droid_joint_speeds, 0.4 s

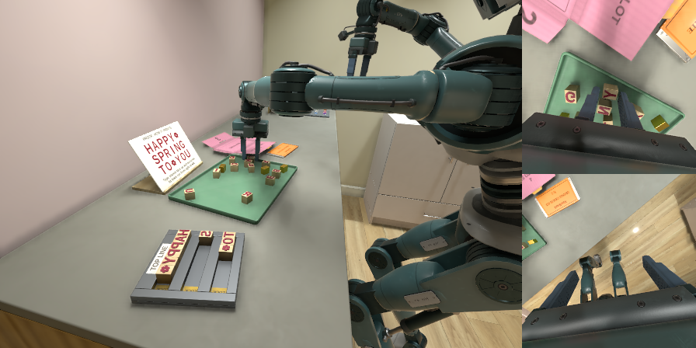R joints 127 37 -99 104 -58 97 -114, 394 -136 277, 0 0 -100, 0 -100 0, 110. L joints 88 30 -97 67 -88 83 -21, 579 206 30, 0 0 -100, -85 -53 0, 33. Torso joints 331. Base. Camera 60 784 338, 57 -70 -43, -77 -64 3

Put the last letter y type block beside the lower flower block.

[0.00, 0.00, 0.00, 0.00, 0.00, 0.00, 0.00, 0.00, -0.01, 0.00, 0.00, 0.00, 0.00, -0.01, 0.00, 0.89, 0.000, 0.000, 0.000, 0.000]
